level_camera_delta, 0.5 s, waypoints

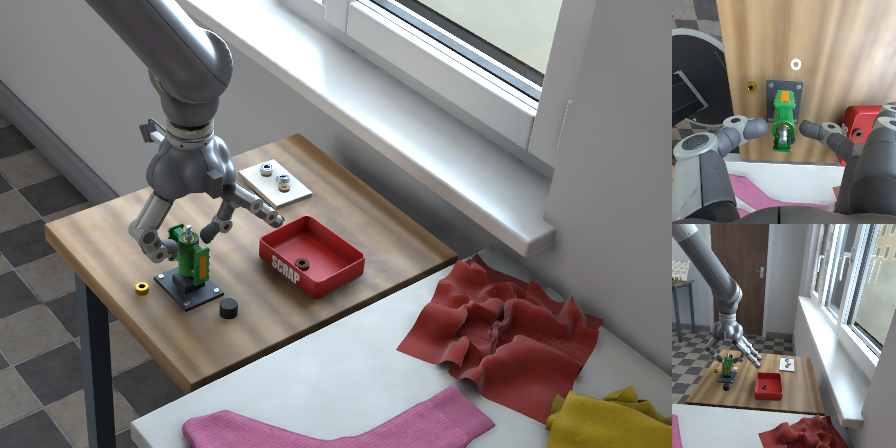R -123 932 1158, 0 100 0, 77 0 64, 38, tips 0 -32 158, 30 123 158, 0 30 160, -30 125 157. Base. Camera 1007, 5 60 80, 100 -8 0

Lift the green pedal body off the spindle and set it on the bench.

R500502500500500500489t500509500i500503498m500492500r500500500 B500500500
